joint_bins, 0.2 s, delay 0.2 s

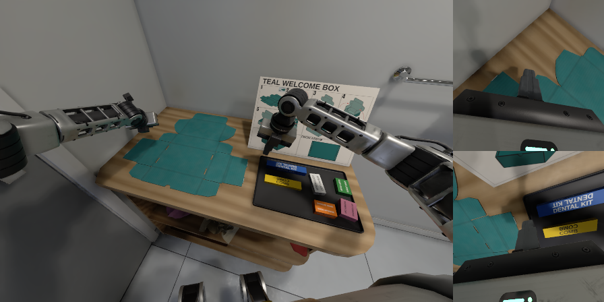R joints 55 45 -56 96 67 -90 71, 487 -216 89, 12 11 -99, -47 -87 -16, 0. L joints 84 25 -112 51 62 -34 58, 724 251 85, 70 7 -71, 11 -99 0, 0. Torso joints 398. Base. Head -8 46. Camera 120 -12 493, 69 -10 -72, -14 -99 0

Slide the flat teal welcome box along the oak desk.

145 108 109 117 115 125 138 1 128 128 128 128 128 128 128 0 128 128 128 128 128 128
